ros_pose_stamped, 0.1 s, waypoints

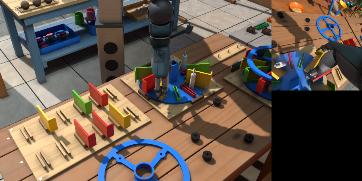R 99 -471 85, 23 32 -92, -29 -88 -38, 87, tips 15 -4 125, 21 98 126, 4 98 125. Base. Camera -36 -1238 680, 3 77 -64, 100 -4 0
pose: {position: {x: 0.0988, y: -0.4707, z: 0.0847}, orientation: {x: -0.965, y: 0.169, z: -0.087, w: 0.183}}
gripper: {position: 0.0871}
thumb: {thumb_x: 0.0155, thumb_y: -0.0041, thumb_z: 0.1249}
index: {index_x: 0.0214, index_y: 0.0983, index_z: 0.1262}
middle: {middle_x: 0.0043, middle_y: 0.0976, middle_z: 0.1254}
base: {forward: 0.0000, left: 0.0000, turn_left: 0.000}

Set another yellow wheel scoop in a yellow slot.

pose: {position: {x: 0.0967, y: -0.4701, z: 0.0832}, orientation: {x: -0.966, y: 0.164, z: -0.086, w: 0.182}}
gripper: {position: 0.0722}
thumb: {thumb_x: 0.0163, thumb_y: 0.0133, thumb_z: 0.1270}
index: {index_x: 0.0207, index_y: 0.0833, index_z: 0.1284}
middle: {middle_x: 0.0043, middle_y: 0.0930, middle_z: 0.1256}
